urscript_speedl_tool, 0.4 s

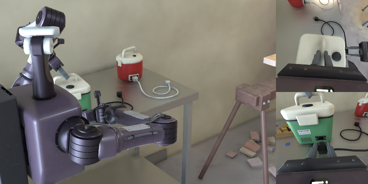R -240 863 1726, -45 38 81, 88 0 48, 31. L -352 728 1853, 46 85 25, 48 0 -88, 15. Camera 929, -1 40 92, 100 2 0

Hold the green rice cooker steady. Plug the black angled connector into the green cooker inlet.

speedl(in_tool([0.012, -0.004, 0.042, 0.03, 0.02, 0.01]), a=5) # right
rq_move(255) # right
speedl(in_tool([-0.005, 0.000, 0.008, 0.00, 0.00, 0.00]), a=5) # left
rq_move(255) # left
